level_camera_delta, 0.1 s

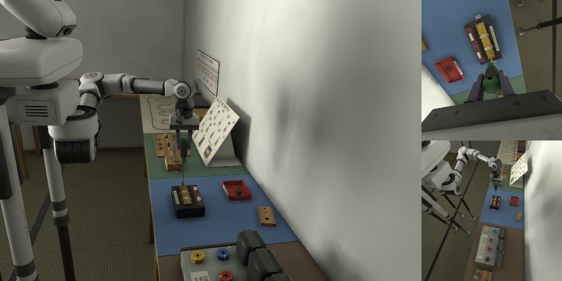R -74 477 1134, 1 100 -1, -99 1 -12, 31. Base. Camera 709, 2 37 93, 100 -7 0

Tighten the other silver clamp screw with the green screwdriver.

R497500500499444500491
